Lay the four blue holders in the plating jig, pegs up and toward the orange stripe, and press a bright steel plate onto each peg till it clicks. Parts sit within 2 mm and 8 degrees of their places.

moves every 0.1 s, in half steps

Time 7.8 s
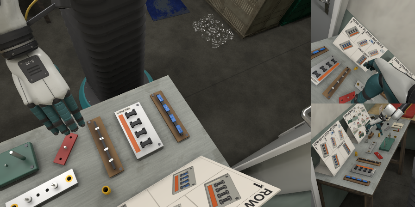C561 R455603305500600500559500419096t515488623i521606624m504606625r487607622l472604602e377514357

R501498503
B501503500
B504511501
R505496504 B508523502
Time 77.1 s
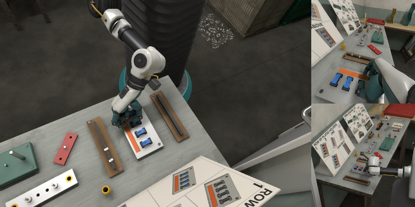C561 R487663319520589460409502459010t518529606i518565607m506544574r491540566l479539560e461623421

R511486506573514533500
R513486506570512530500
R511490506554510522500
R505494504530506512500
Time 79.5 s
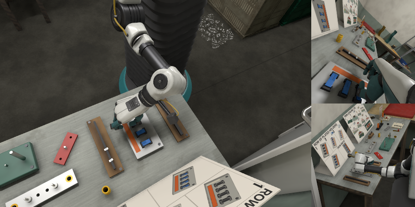C561 R484663317484599493409483462010t518529606i518565607m506544574r491540566l479539560e483622404

hold
R502494501
hold
hold
hold
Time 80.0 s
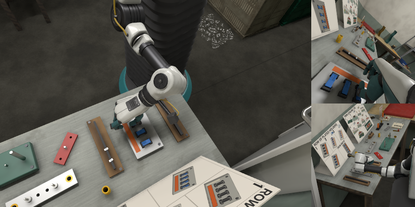C561 R484662316484599493409483462010t518529606i518565607m506544574r491540566l479539560e483622404

R501492503
R499488502
R494480494501498498500
R484476484503496497500
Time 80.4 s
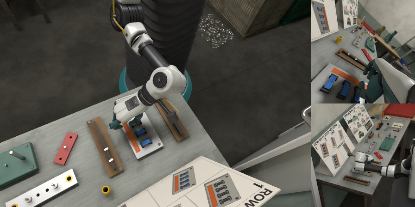C561 R483661316485599493409483461010t518529606i518565607m506544574r491540566l479539560e482622404

R467478461505492491500
R448488442507490485500
R437500430508486482500
R439510431508486482500
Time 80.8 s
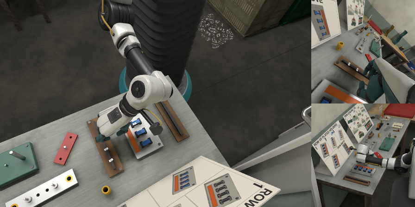C561 R473660304495600498412495453010t518529606i518565607m506544574r491540566l479539560e474616396

R456514449506490487500
R474512470503494492500
R491508490
R498500499
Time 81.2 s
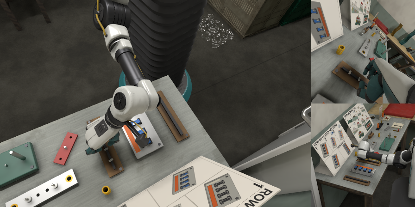C561 R468662298500600500413500450010t518529606i518565607m506544574r491540566l479539560e472612391

hold
hold
R500508500
R500518500499500502500
R500520500
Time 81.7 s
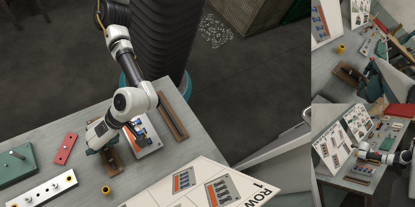C561 R468664298500600500413500450010t518529606i518565607m506544574r491540566l479539560e473612391

R500514500497500501500
R500506500
R499502502
R501500503
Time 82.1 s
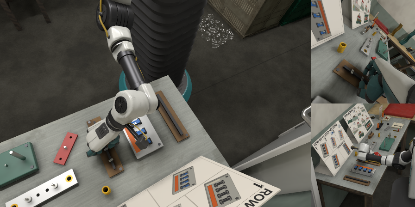C561 R468667298499600499413499450010t518529606i518565607m506544574r491540566l479539560e474612391

R501498503
hold
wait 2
Rt500505500i500495500
hold
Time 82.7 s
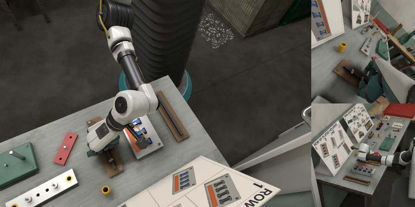C561 R468667298499600499413499450007t518532606i518563608m506544574r491540566l479539560e474612391

Ri501495500
Ri501495500
Rt500501500i501495500
Rt500499500i499500500
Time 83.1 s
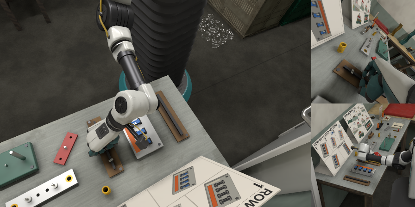C561 R468667298499600499413499450002t517534606i519558608m506544574r491540566l479539560e474612391

Rt500500499i500499499m500500499r500501499l500500499
Rm500500497r500500498l501501498
Rt500502499i500497499r500500497l501500497
Rm500500497r500500497
Rm500500497l500500498
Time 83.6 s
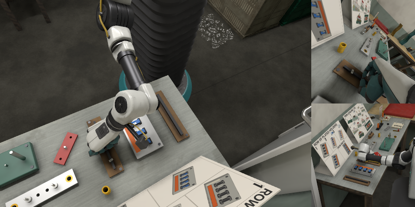C561 R468667298499600499413499450001t517534605i519556607m506544571r491540563l479539557e474612391

Rr499501498
Rl500501499
Rm500500499
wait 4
R499496502
hold
R501494503
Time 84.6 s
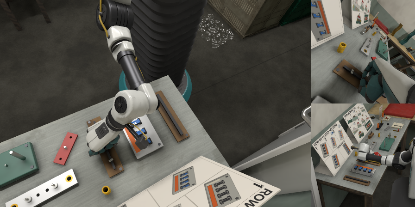C561 R468667298499600499413499450000t517535605i519556607m506544568r490541561l479540555e474612391

hold
R507486504t500501500i500498500
R516476510500502500500
R537466523500508500500
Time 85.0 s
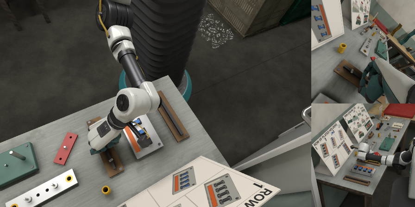C561 R470664299499600499413499451000t517535606i519555608m506544568r490541561l479540555e473613391

R563466538500516500500
R586472552503522499500
R593480555503524499500
R581488548501520498500
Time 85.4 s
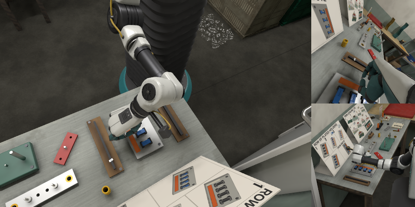C561 R486660308500600500407500463000t517535606i519555608m506544568r490541561l479540555e482616394

R556498534500514500500
R530502518
hold
hold
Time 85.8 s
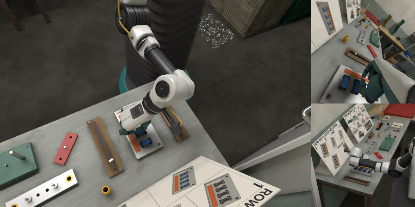C561 R491660311500600500405500468000t517535606i519555608m506544568r490541561l479540555e488618396

hold
R509504503501500498500
R520512504
R521516505501502498500
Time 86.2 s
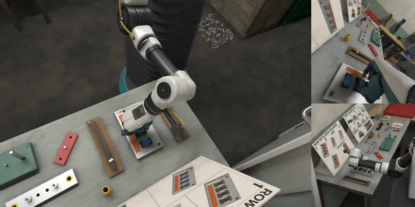C561 R493662311501600500405501468000t517535606i519555608m506544568r490541561l479540555e489618396

R515512505
R508508503
hold
R501500503
